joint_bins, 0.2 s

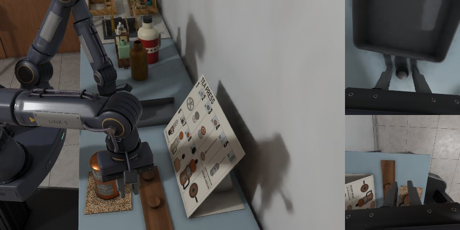R joints 15 31 9 48 -25 97 56, 536 -402 299, 0 0 -100, -92 -39 0, 20. L joints -8 31 -3 128 -39 30 62, 348 177 15, 0 0 -100, 36 -93 0, 42. Torso joints 458. Base. Camera 657 -877 912, -4 78 -63, 100 6 1

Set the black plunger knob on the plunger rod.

128 128 128 128 128 128 128 47 128 128 128 128 128 128 128 4 128 128 128 128
